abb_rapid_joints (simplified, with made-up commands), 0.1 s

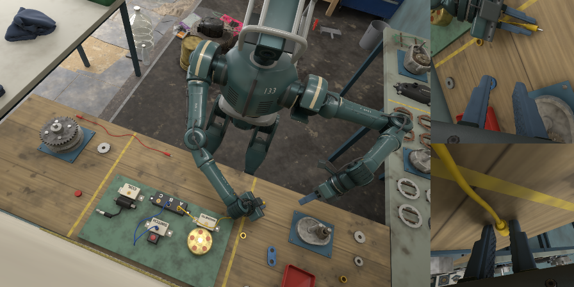R joints 65 -14 -87 42 -67 73 -91, 384 204 17, -51 50 -70, -69 -72 0, 17. L joints 80 95 -75 124 -73 63 -104, 384 316 210, 34 -44 -83, -65 53 -54, 26. Torso joints 383. Base. Camera 777 25 1039, -50 -9 -86, -34 93 10
T_ROB_R: MoveAbsJ [64.7,-13.7,-86.8,42.1,-66.7,73.4,-90.6], v10, fine, tool0;
T_ROB_R: g_MoveTo 16.7;
T_ROB_L: MoveAbsJ [80.3,94.6,-75.5,124.5,-72.9,62.8,-104.1], v10, fine, tool0;
T_ROB_L: g_MoveTo 25.6;
Set_torso [382.9];
Set_base [0.0,0.0,0.0];

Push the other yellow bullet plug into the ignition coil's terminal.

T_ROB_R: MoveAbsJ [64.7,-13.7,-86.8,42.1,-66.7,73.4,-90.5], v10, fine, tool0;
T_ROB_R: g_MoveTo 0.0;
Set_base [-0.1,0.0,0.0];
